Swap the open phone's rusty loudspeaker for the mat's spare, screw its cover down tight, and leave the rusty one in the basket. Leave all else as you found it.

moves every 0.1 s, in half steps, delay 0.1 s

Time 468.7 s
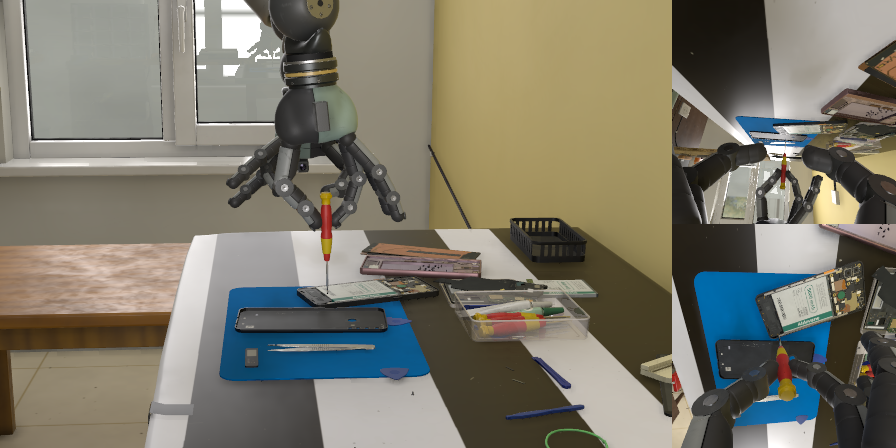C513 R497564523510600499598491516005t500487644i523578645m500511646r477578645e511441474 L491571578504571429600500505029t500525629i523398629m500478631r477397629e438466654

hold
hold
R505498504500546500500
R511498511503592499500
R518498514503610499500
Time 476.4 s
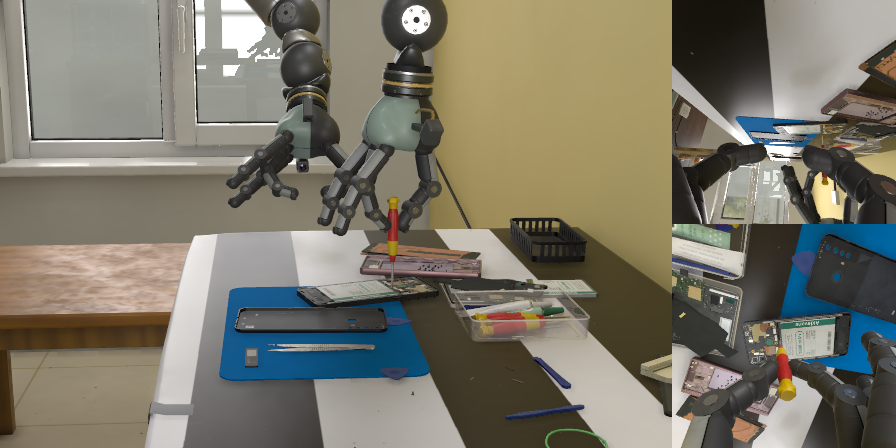C513 R517569536491600500408492463005t500487644i523578645m500511646r477578645e513464471 L491572578503571429600500505029t500525629i523398629m500478631r477397629e438466654

R499498493
R501498492
hold
R500498496
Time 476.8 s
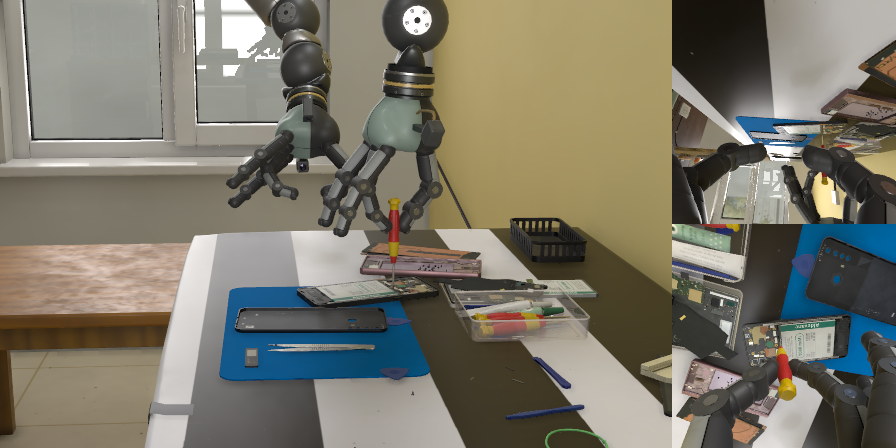C513 R517569535491600500408492462005t500487644i523578645m500511646r477578645e514464470 L491572578504571429600500505029t500525629i523398629m500478631r477397629e438466654

R500496496
R499492497
R499490497
R499486497
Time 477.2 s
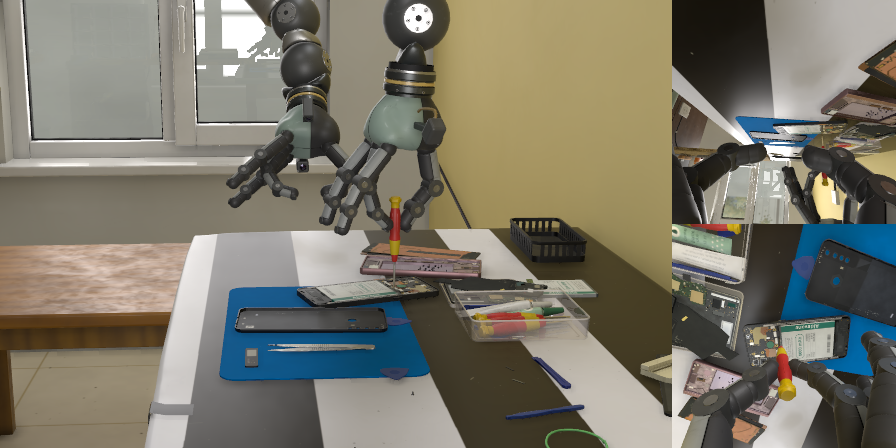C513 R517568535491600500408492462005t500487644i523578645m500511646r477578645e514464469 L491572578503571429600500505029t500525629i523398629m500478631r477397629e438466654

R499484497
hold
hold
R498498499
